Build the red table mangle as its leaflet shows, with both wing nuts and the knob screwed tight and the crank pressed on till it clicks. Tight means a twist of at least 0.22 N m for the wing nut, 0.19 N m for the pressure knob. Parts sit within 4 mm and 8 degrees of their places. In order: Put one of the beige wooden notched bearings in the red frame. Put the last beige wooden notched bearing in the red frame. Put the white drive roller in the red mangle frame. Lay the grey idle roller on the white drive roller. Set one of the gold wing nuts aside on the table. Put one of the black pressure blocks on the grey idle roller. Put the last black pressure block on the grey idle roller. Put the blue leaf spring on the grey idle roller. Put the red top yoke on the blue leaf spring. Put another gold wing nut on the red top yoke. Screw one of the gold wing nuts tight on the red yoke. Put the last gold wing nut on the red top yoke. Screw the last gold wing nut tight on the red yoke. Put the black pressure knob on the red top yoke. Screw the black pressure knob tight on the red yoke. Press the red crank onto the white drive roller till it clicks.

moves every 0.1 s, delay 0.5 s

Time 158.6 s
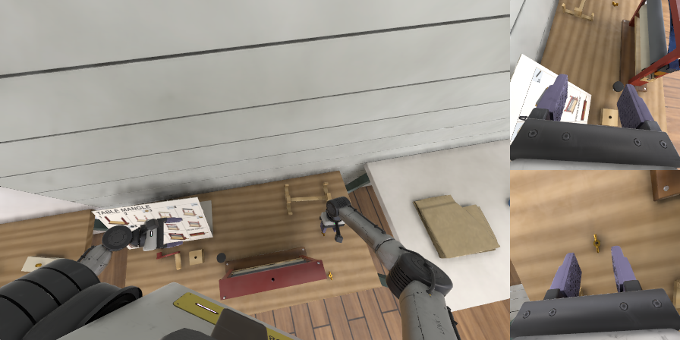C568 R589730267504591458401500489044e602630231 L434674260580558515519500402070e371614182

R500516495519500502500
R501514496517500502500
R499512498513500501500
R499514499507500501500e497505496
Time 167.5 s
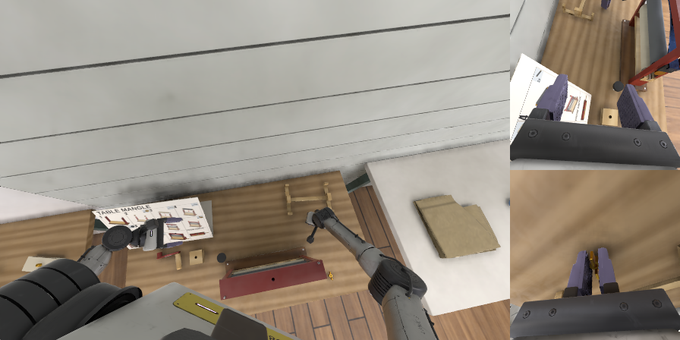C568 R575745277501600500404501529013e595638226 L433674260580558515519500402070e371614182

hold
hold
R500496500e502494502 L500496500e500496500
R500488500e502486502 L500488500e500489500
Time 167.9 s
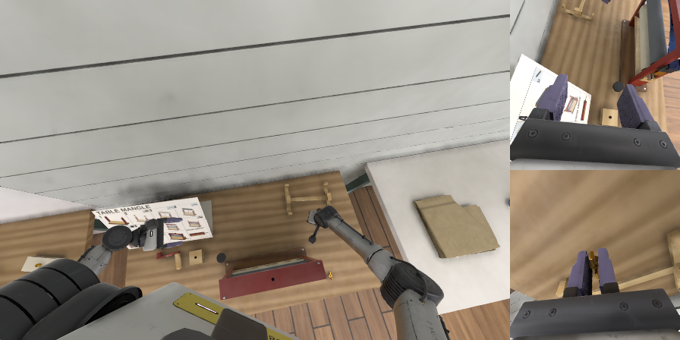C568 R575739277500600500404501529013e600635224 L434674260580558515519500402070e371614182

R501480500e502480500 L500481500e500481500
R500475500e503477498 L500475500e499476500
R500474499e504477498 L500474500e498476500
R500477500e502478499 L500476500e499478500
R500480500e500479500 L500480500e500480500
R499481500e498480501 L500482500e501481500
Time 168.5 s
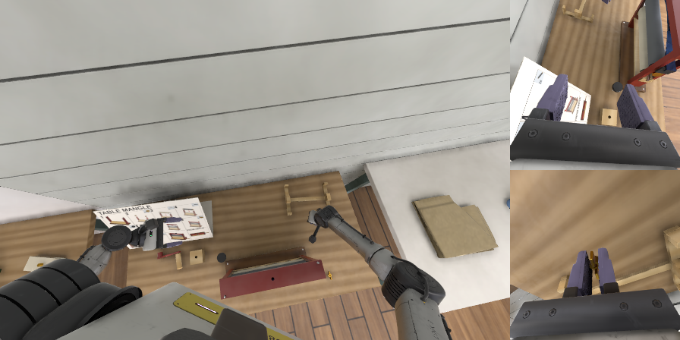C568 R575738277500600500404500529013e600636225 L434673260580558515519500402070e371615182

R499480500e499479500 L500480500e501480500
R500479500e500479500 L500479500e500479500
R500481500e499480500 L500480500e500480500
R500485500e496482501 L500485500e502483501
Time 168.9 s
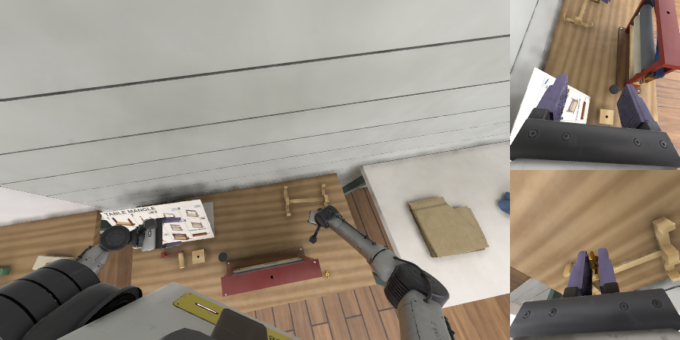C568 R576737277500600500404501529013e602635224 L434672260580558515519500402070e370614182

R500493500e495490501 Le502490501
Re498497501
hold
hold
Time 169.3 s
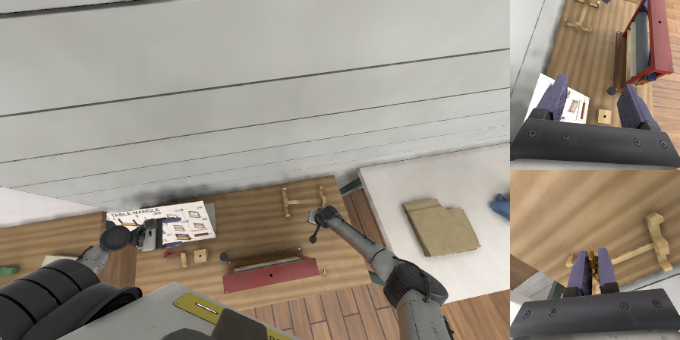C568 R575737277500600500404500529013e601635225 L434672260580558515519500402070e371614182

hold
R499496496499496501500
R497491491498491501500
R496486486497487501500
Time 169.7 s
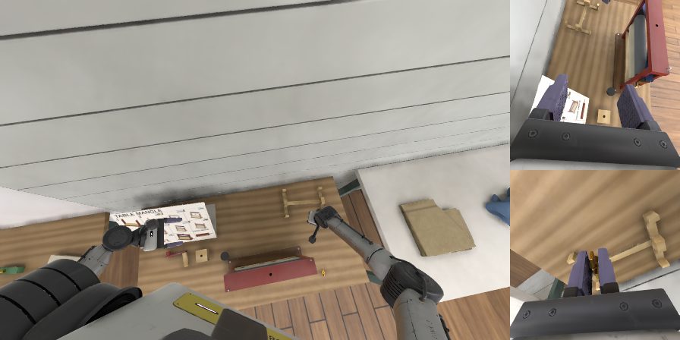C568 R575739277500600500404500529013e600635225 L434674260580557515519500402070e371614182

R495484483497484501500
R494483483496482500500
R493483484496481500500
R492482486496481500500
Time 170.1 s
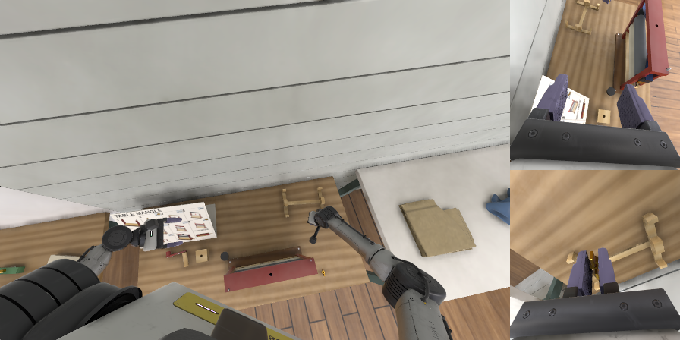C568 R575738276500600499403500525013e601634225 L433674260580558515519500402070e371614182

R492483485495481500500
R492483486495481500500
R492483487496481499500e508489505
R492483486496481499500
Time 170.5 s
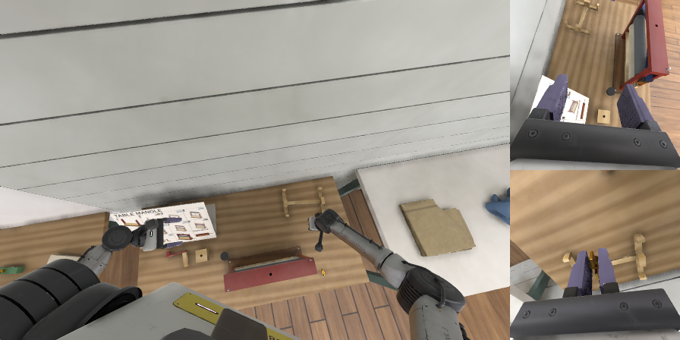C568 R573731269500600494400501502013e607630222 L434674260580557515519500402070e371614182

R492483487496481499500
R492483487496482498500
R492483487496482498500
R493483487496481498500
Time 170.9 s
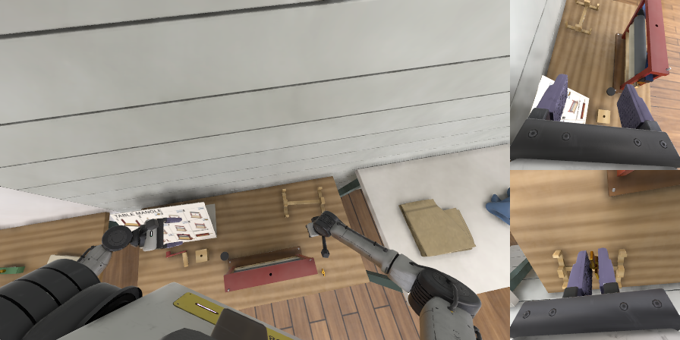C568 R570724263503599488403500474013e611626222 L434674260580558515519500402070e371614182

R493483487497481498500
R493483487497481497500
R492483487497481497500
R492483488497481497500e501492510
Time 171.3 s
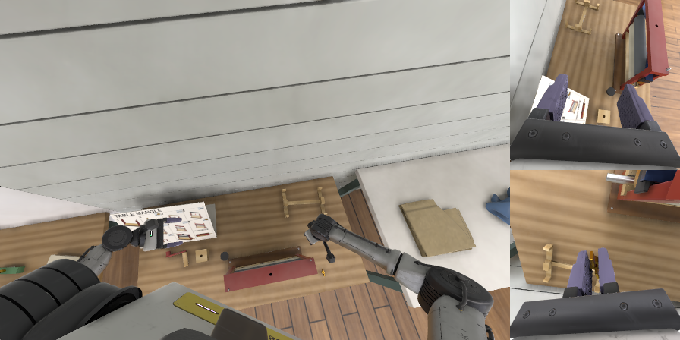C568 R566716257510598485416500446013e614622224 L434674260580558515519500402070e371614182

R492483487497482497500
R493483488498482497500
R492483487498481496500
R492484488498481496500
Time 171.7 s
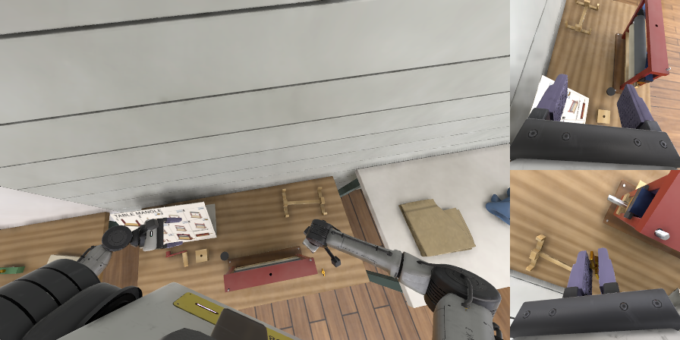C568 R563709252517597484432500427013e615620226 L434674260580558515519500402070e371614182

R492483489498481496500
R493483488498481496500
R493483488499481496500
R492483489499482496500
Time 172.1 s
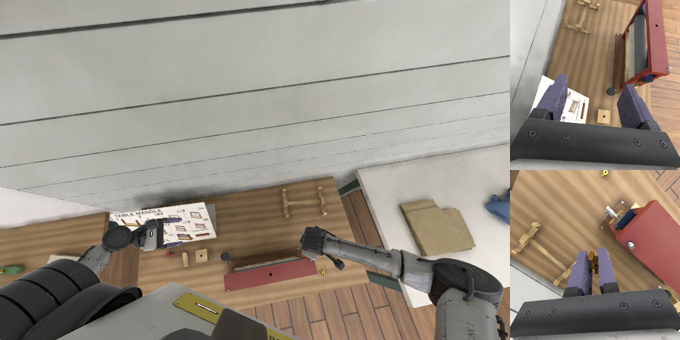C568 R560702246526596487454500411013e615617229 L434674260580558515519500402070e371614182

R492483489499482496500e494497513
R493484489500482496500e493497514
R493485489500483496500
R494487491500486497500
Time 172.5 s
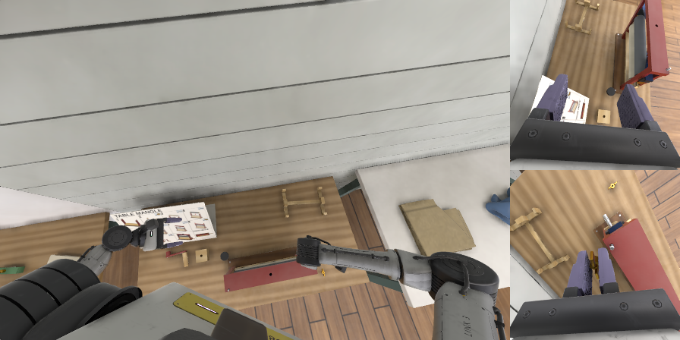C568 R557695241534594493480500402013e614616233 L434674260580558515519500402070e371614182

R496491494500490498500
R498495497500495499500
hold
hold
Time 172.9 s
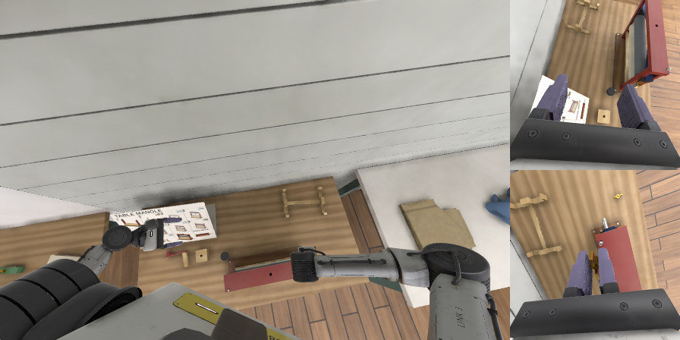C568 R554688237540592503507500400013e612614237 L434674260580558515519500402070e371614182

hold
hold
R502505501499500504500
R504510501498500509500
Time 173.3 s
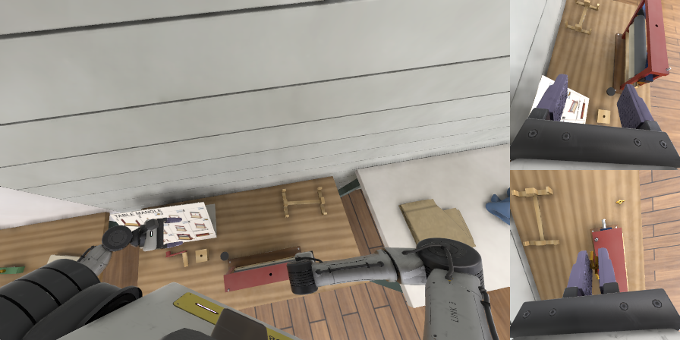C568 R553684234541591508519500402013e610614240 L434674260580558515519500402070e371614182

R507514501497500514500e522491476
R507517501497500517500e526492466
R508518501497500519500
R508517501498500519500
R506514501498500516500
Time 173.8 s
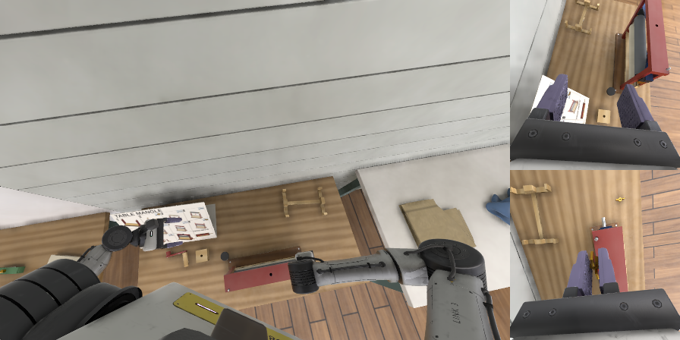C568 R553686235538592507519500402013e610614240 L433674260580558515519500402070e371614182

R504512501498500512500e510496481
R502513501499500507500e504505482
R502515500500501503500e499509488
R501514499500508500500
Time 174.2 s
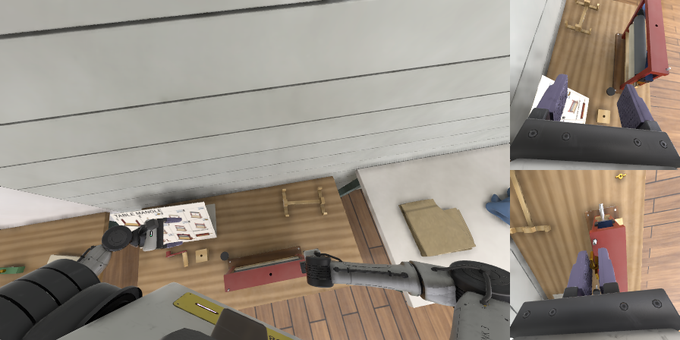C568 R556694235511599502519500402013e622609226 L434674260580558515519500402070e371614182

R500510500500518500500
R500505500500534500500
R500502500500549500500
R500500500500556500500
